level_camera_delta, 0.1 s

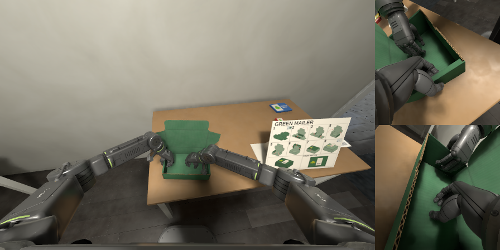R 26 695 322, 5 100 -3, -91 5 42, 21, tips 12 22 104, 17 56 105, 3 56 105, -10 57 102, -24 58 92. L -124 673 318, -29 95 -14, -95 -30 -2, 8, tips 13 -30 102, 18 -50 104, 3 -53 103, -11 -54 101, -24 -54 92. Base. Head 0 47. Camera 710, 0 73 68, 100 0 0

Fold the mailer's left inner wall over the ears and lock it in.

R502510499499500498507t500501500i501513503m500501500r500500500l499500500 L499505499500500501492t505471486i499514495m501507499r500502500l500503500 B500500500
